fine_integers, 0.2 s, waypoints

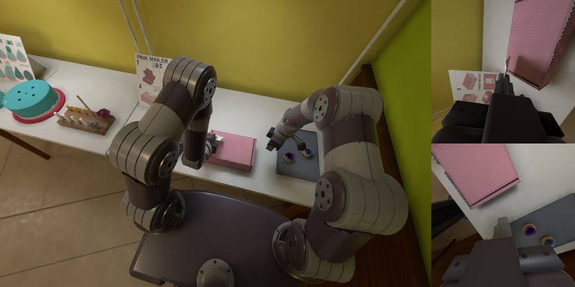R 449 -119 151, 1 12 -99, 96 -29 -2, 0. L 405 135 195, 77 -6 -63, -63 4 -77, 0. Base. Camera 8 17 861, 49 13 -86, 26 -97 0
44897,-11935,15080,-24523,-18150,-1185,0,40452,13545,19535,-16444,17636,-8422,25,0,0,0

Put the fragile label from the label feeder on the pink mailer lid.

44898,-11928,15079,-24521,-18150,-1192,15,41912,8377,19544,-16957,17524,-7881,0,1,0,-4
